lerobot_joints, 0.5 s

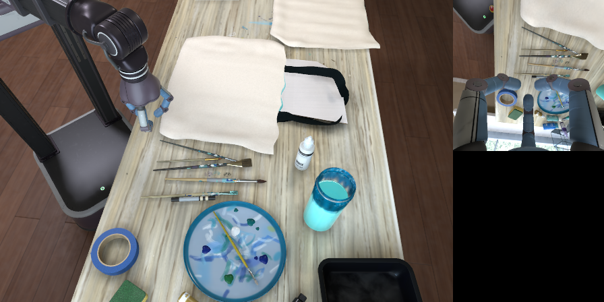R joints -16 69 69 0 -90 -10, 606 155 236, 0 0 -100, 90 44 0, 24, tips 0 -22 133, 17 10 133, -17 9 133. Torso joints 753. Camera 1132 -1 862, -45 32 -83, 61 79 -2
{"j1.pos": -15.7, "j2.pos": 68.7, "j3.pos": 68.7, "j4.pos": -0.2, "j5.pos": -90.0, "j6.pos": -10.4, "grip.pos": 17, "thumb_x.pos": 0.0, "thumb_y.pos": -22.2, "thumb_z.pos": 132.7, "index_x.pos": 16.8, "index_y.pos": 9.6, "index_z.pos": 132.6, "middle_x.pos": -16.7, "middle_y.pos": 9.4, "middle_z.pos": 132.7, "t1.pos": 752.6}

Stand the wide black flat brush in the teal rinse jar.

{"j1.pos": -15.7, "j2.pos": 68.6, "j3.pos": 68.6, "j4.pos": -0.2, "j5.pos": -90.0, "j6.pos": -10.4, "grip.pos": 14, "thumb_x.pos": 0.0, "thumb_y.pos": -18.8, "thumb_z.pos": 132.8, "index_x.pos": 16.6, "index_y.pos": 9.1, "index_z.pos": 133.2, "middle_x.pos": -16.1, "middle_y.pos": 9.2, "middle_z.pos": 133.3, "t1.pos": 694.7}
